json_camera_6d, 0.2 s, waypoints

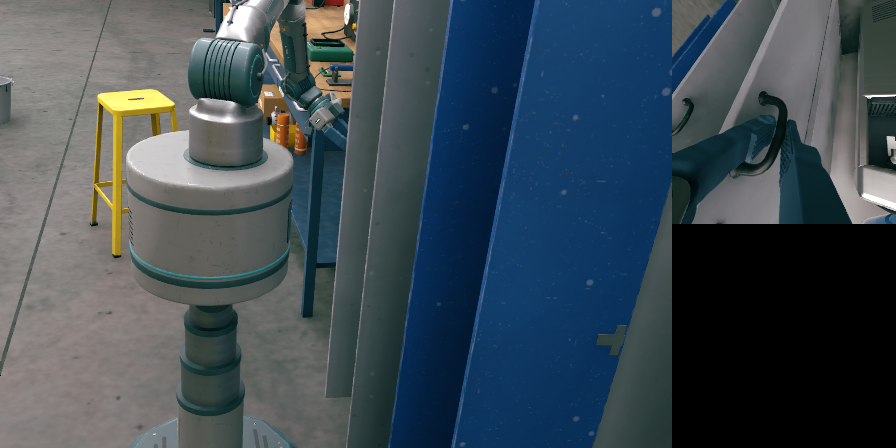R 60 -211 2035, 67 74 -5, 43 -34 84, 12. Camera 1583, 8 -90 -43
{"arm": {"position": [0.060, -0.211, 2.035], "rotation": [-0.601, 0.582, 0.547, 0.435, -0.336, 0.836], "gripper": 0.012}}

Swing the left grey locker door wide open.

{"arm": {"position": [0.068, -0.218, 2.054], "rotation": [-0.593, 0.584, 0.554, 0.421, -0.362, 0.832], "gripper": 0.022}}
